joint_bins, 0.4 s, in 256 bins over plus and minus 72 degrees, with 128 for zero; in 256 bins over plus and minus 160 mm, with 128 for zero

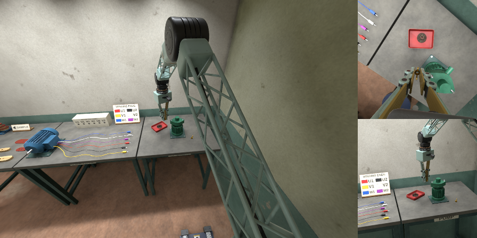R joints -14 48 77 0 54 -15, 927 231 207, 0 1 -100, 48 -88 0, 16. Torso joints 157. Camera 67 201 803, 81 -9 -58, -11 -99 0

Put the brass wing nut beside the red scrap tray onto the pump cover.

134 128 128 128 129 118 0 128
